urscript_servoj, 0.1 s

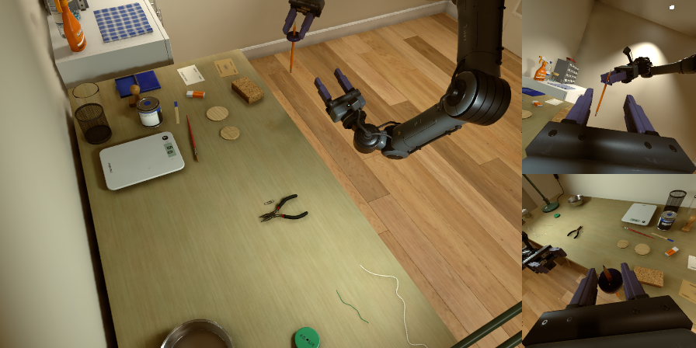R joints 77 37 -98 126 -24 -33 -89, 424 71 987, 41 71 -57, 87 -50 0, 43. L joints 18 68 -92 100 67 52 -103, 332 237 934, 46 -80 37, -89 -44 16, 56. Torso joints 494. Base. Camera 518 1194 1611, 1 -66 -75, -100 0 0
servoj([1.3461, 0.6430, -1.7123, 2.1908, -0.4175, -0.5732, -1.5588]) # right
rq_move(138) # right
servoj([0.3175, 1.1839, -1.6032, 1.7539, 1.1619, 0.9144, -1.7973]) # left
rq_move(104) # left
set_torso([0.494])
set_base([0.000, 0.000, 0.0000])

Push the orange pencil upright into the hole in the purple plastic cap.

servoj([1.3462, 0.6418, -1.7119, 2.1898, -0.4174, -0.5733, -1.5587]) # right
rq_move(156) # right
servoj([0.3178, 1.1846, -1.6026, 1.7535, 1.1621, 0.9148, -1.7959]) # left
set_base([0.004, 0.002, 0.0083])
